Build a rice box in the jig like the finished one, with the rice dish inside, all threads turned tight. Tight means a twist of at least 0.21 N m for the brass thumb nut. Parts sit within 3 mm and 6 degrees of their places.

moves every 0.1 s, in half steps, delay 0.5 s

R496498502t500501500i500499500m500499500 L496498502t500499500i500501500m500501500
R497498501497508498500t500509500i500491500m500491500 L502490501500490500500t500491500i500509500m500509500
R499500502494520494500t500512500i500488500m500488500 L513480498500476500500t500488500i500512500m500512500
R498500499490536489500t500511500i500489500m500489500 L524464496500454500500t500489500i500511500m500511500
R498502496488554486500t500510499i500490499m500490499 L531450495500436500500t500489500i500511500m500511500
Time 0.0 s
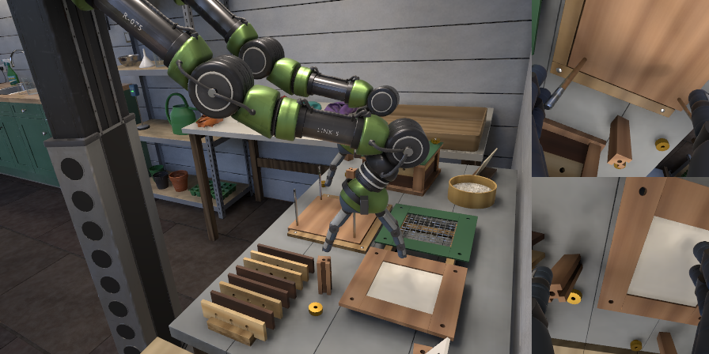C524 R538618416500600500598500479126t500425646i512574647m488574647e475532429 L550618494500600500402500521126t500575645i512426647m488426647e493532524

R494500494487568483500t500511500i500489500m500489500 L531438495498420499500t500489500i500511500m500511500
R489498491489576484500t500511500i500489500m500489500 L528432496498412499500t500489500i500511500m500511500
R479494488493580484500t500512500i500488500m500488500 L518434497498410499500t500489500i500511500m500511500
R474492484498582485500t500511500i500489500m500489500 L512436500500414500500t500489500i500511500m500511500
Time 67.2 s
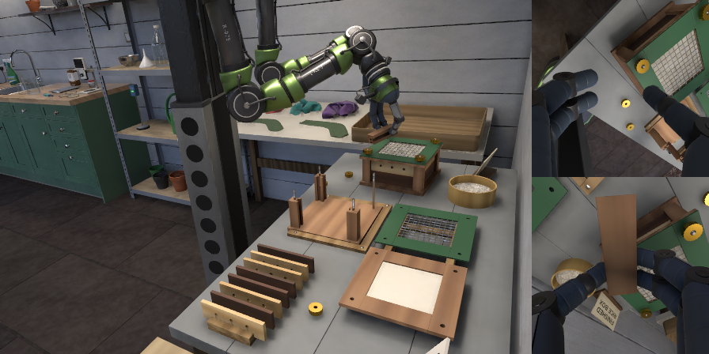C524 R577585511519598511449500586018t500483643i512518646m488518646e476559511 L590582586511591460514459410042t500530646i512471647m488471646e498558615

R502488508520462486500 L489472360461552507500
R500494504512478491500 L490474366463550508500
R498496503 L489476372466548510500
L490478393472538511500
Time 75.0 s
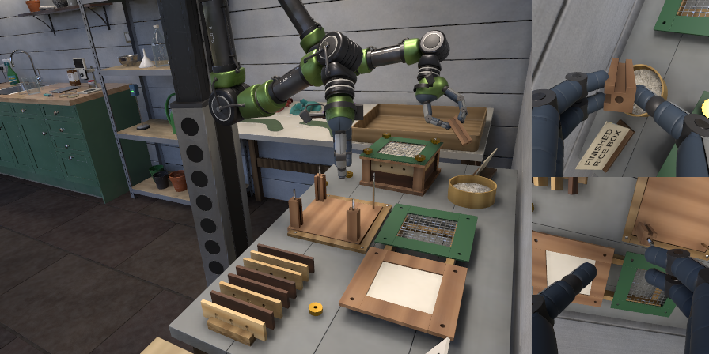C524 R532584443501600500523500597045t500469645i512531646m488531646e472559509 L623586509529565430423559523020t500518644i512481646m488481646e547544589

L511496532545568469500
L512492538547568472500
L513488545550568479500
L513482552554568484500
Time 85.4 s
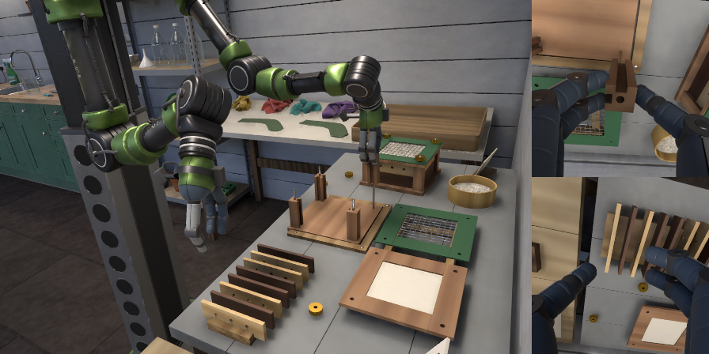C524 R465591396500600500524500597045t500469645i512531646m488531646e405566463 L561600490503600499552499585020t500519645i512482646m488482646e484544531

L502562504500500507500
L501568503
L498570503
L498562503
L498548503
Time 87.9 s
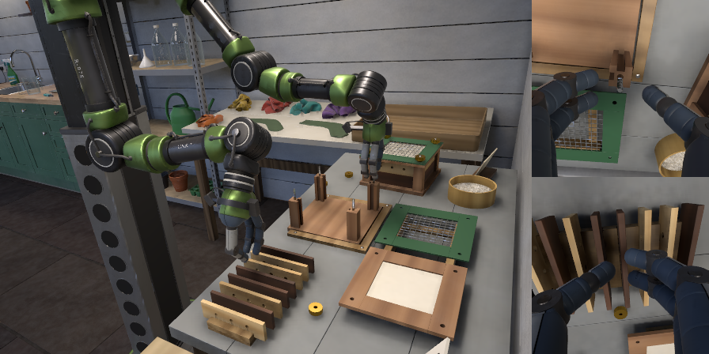C524 R479617419504600507552492585003t500491642i512510645m488511644e405566463 L562604490499600499552501585041t500530645i512472646m488471646e486542530

L452492634500494500500
L450494638500494500500
R499498502 L450494638500494500500
L450494638503494499500
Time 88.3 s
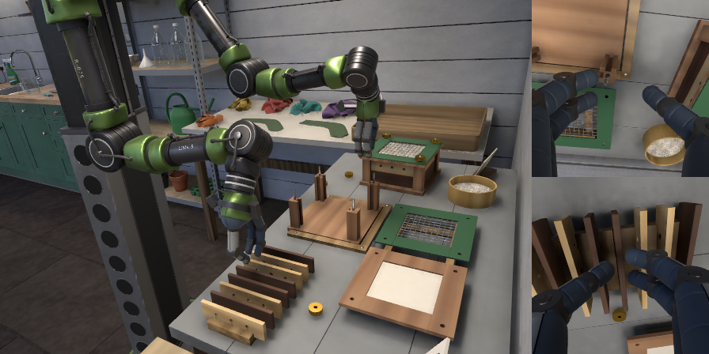C524 R479618419505600507552492585012t500485645i512514647m488514646e405566463 L558594501499600499551501586041t500530645i512471646m488471646e481549537

L450494638503494499500
L450494638503494499500
L450492638502494501500
L450492638500494500500
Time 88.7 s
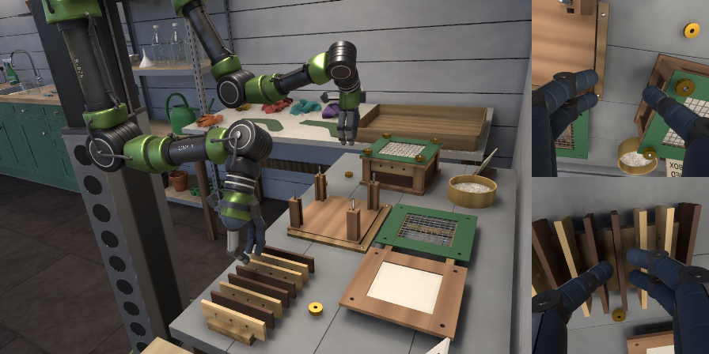C524 R479618419505600507552492585012t500485645i512514647m488514646e405566463 L551593521499600499548501588041t500530645i512471646m488471646e473556548

L451494636501494498500
L451494636503494499500
L451494632503494499500
L454494622503494499500
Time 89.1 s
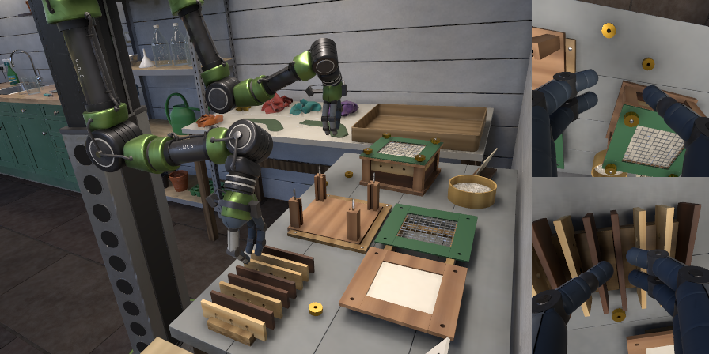C524 R479618419505600507552492585012t500485645i512514647m488514646e405566463 L542592547499600500544501590041t500530645i512471646m488471646e458563561

L461496600
L471496576
L482496545
hold
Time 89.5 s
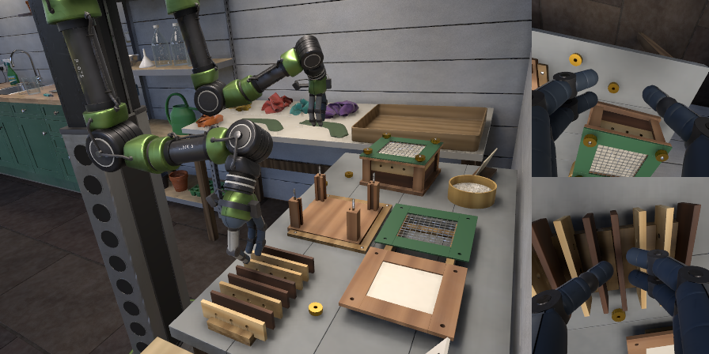C524 R479618420505600507552492585012t500485645i512514647m488514646e406566463 L534591570500600499541501591041t500530645i512471646m488471646e447565568

L496498507500498500500
hold
hold
hold
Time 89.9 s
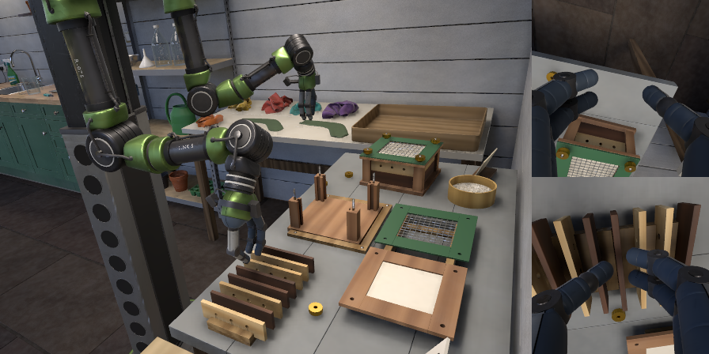C524 R479618420505600507552492585012t500485645i512514647m488514646e406566463 L529591584500600500540500592041t500530645i512471646m488471646e442566569

hold
hold
L498498499
R498500499
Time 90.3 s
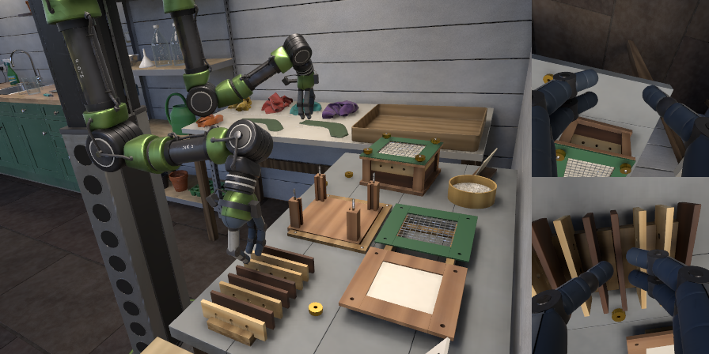C524 R479618420505600507552492585012t500485645i512514647m488514646e406566463 L529591586500600500539500592041t500530645i512471646m488471646e441566569

hold
L498500499
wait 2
R500512500
R502528501
R502542501502500501500
R502548501
R500546500
R500538500
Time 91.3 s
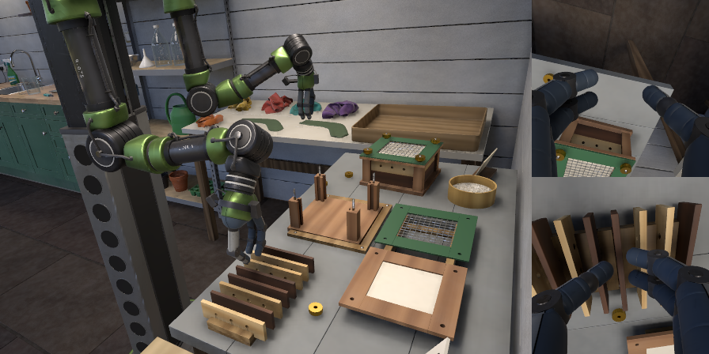C524 R479618419505600507552492585012t500485645i512514647m488514646e406566463 L529591585500600500539500592041t500530645i512471646m488471646e441566569

hold
hold
R497502501
R497500501
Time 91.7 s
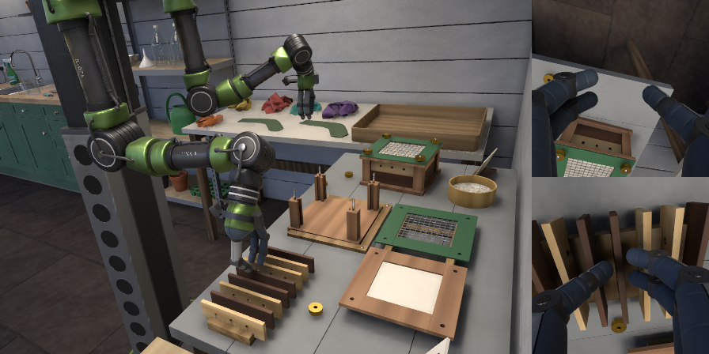C524 R480626419504600508552491585012t500485645i512514647m488514646e407566463 L529591585500600500539500592041t500530645i512471646m488471646e441566569

hold
hold
Rt500504500i500495500m500496500
hold
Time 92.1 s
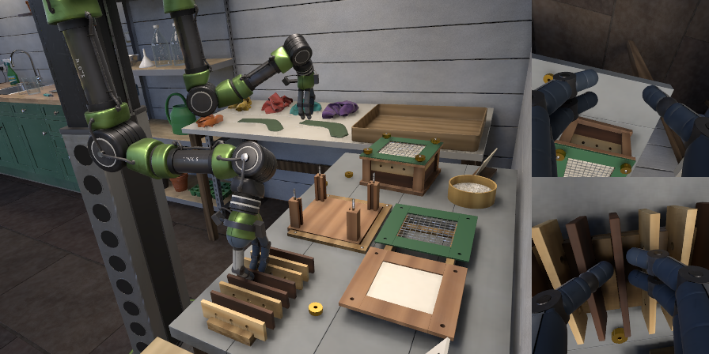C524 R480629419504600508552491585012t500485645i512514647m488514646e407566463 L529591585500600500539500592041t500530645i512471646m488471646e441566569

Rt500504500i500495500m500496500
Rt500504500i500494500m500495500
Rt500499500i500499500m500495500
Rt500507497i500494497m500495498
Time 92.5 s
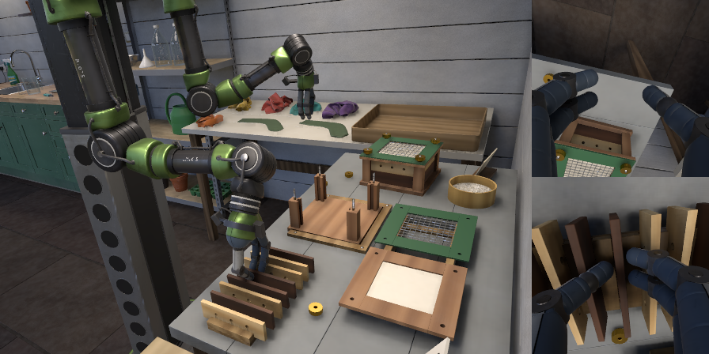C524 R480629419504600508552491585011t500485645i512514647m488514646e407566463 L529591585500600500539500592041t500530645i512471646m488471646e441566569

Rt500519490i500485492m500487493
Rt500529482i500478488m500480488
R498494499t500530481i500477487m500478488
R498474499t500528482
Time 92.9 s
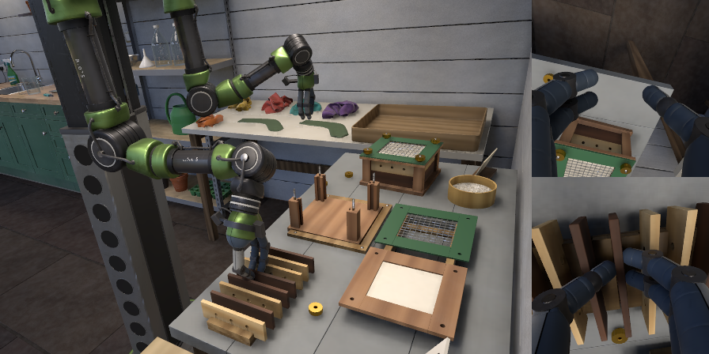C524 R480629419504600508552491585005t500488646i512510648m488510647e407566463 L529591586500600500539500592041t500530645i512471646m488471646e441566569

R500446500t500527483i500476487
R502412501
R506390506500496500500
R518386513500486500500
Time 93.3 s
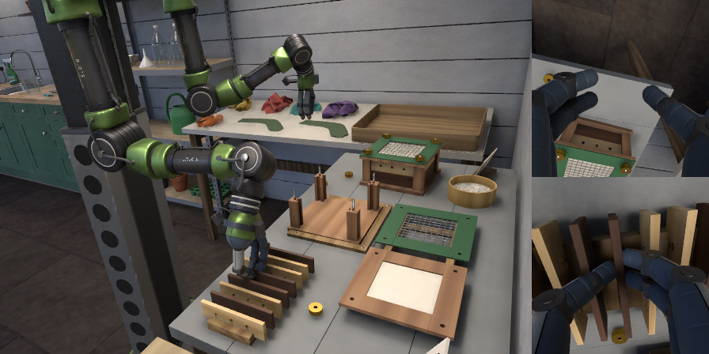C524 R480629419504600508552491585001t500490644i512509646m488509646e407566463 L529591585500600500539500592041t500530645i512471646m488471646e441566569

R536396526500476500500
R560418543502460501500
R581438559502446501500
R601456573503432499500
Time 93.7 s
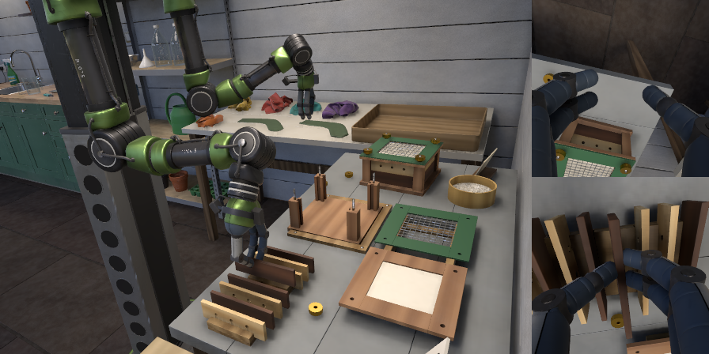C524 R480617419504600507552491585001t500490644i512509646m488509646e407566463 L529591585500600500539500592041t500530645i512471646m488471646e441566569

R613466580503424499500
R617472585503420499500
R619474586503420499500
R619476586504420498500
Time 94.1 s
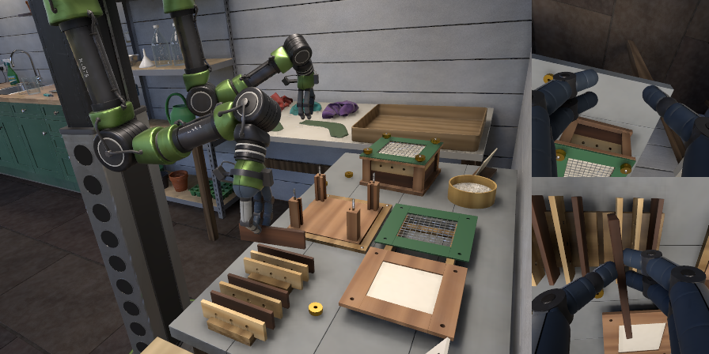C524 R487602424503600508538491592001t500490644i512509646m488509646e411565462 L529591585500600500539500592041t500530645i512471646m488471646e441566569

R619476586504420498500
R619476586503420499500
R620476584503420499500
R615478581503424499500
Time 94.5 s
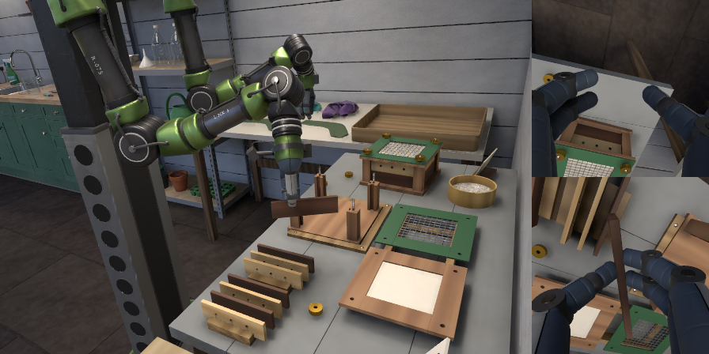C524 R509596439497599510489490599001t500490644i512509646m488509646e426563462 L529591586500600500539500592041t500530645i512471646m488471646e441566569

R604484575503430499500
R583502560503444499500
R560522543503458499500
R536542526503474499500
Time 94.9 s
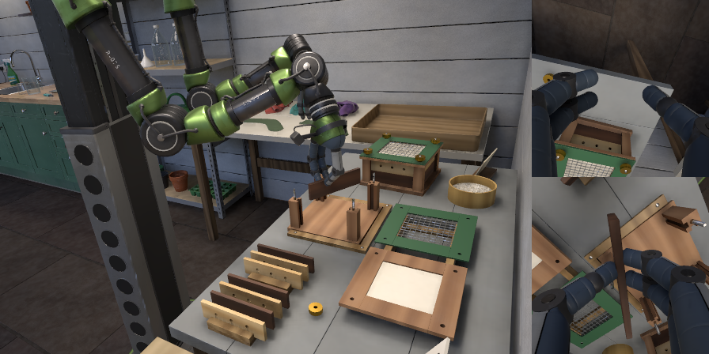C524 R530592454492599509445488583001t500490644i512509646m488509646e441558464 L529591586500600500539500592041t500530645i512471646m488471646e441566569

R518548513501484498500t500526485m500477488
R506536506
hold
R498504499501500498500
